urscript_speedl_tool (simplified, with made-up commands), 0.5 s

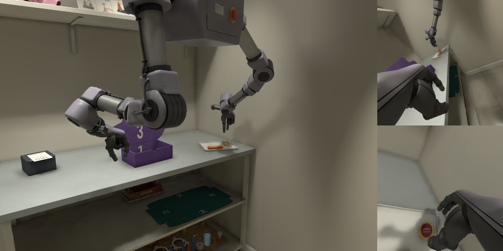R 231 352 1546, -1 100 0, 28 0 96, 62, tips 15 8 125, 24 85 125, 5 85 125, -11 40 66, -27 38 59. L -257 302 888, 9 99 15, -51 17 -84, 14, tips 15 -26 124, 22 -67 125, 5 -44 74, -11 -40 66, -27 -38 60. Base. Camera 461, 0 21 98, 100 0 0

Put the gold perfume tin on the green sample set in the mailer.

right: speedl(in_tool([-0.009, 0.010, 0.038, 0.00, -0.01, 0.03]), a=5)
right: rq_move(89)
right: set_thumb([0.000, 0.000, 0.000])
right: set_index([0.000, 0.000, 0.000])
right: set_middle([0.000, 0.000, 0.000])
right: set_ring([0.000, 0.000, 0.000])
right: set_little([0.000, 0.000, 0.000])
left: speedl(in_tool([0.000, 0.000, 0.000, 0.00, 0.00, 0.00]), a=5)
left: rq_move(217)
left: set_thumb([0.000, 0.000, 0.000])
left: set_index([0.000, 0.000, 0.000])
left: set_middle([0.000, 0.000, 0.000])
left: set_ring([0.000, 0.000, 0.000])
left: set_little([0.000, 0.000, 0.000])
set_base([0.000, 0.000, 0.000])
